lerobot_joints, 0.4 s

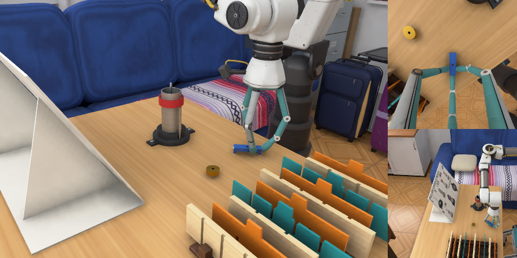R joints 97 2 -108 94 -87 72 76, 388 154 19, 0 0 -100, -97 -25 0, 19, tips 0 -15 200, 14 9 200, -14 8 200. Torso joints 316. Camera 946 563 391, -60 -67 -44, -75 66 2
{"j1.pos": 97.4, "j2.pos": 1.9, "j3.pos": -107.9, "j4.pos": 93.8, "j5.pos": -87.4, "j6.pos": 71.9, "j7.pos": 76.4, "grip.pos": 11, "thumb_x.pos": 0.0, "thumb_y.pos": -15.2, "thumb_z.pos": 200.0, "index_x.pos": 14.4, "index_y.pos": 9.0, "index_z.pos": 200.0, "middle_x.pos": -13.8, "middle_y.pos": 8.3, "middle_z.pos": 199.9, "t1.pos": 315.8}

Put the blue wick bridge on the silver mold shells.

{"j1.pos": 97.4, "j2.pos": 1.9, "j3.pos": -107.9, "j4.pos": 93.9, "j5.pos": -87.4, "j6.pos": 71.8, "j7.pos": 76.4, "grip.pos": 1, "thumb_x.pos": 0.0, "thumb_y.pos": -6.2, "thumb_z.pos": 196.0, "index_x.pos": 1.4, "index_y.pos": 1.0, "index_z.pos": 195.0, "middle_x.pos": -1.8, "middle_y.pos": 0.3, "middle_z.pos": 194.9, "t1.pos": 315.8}
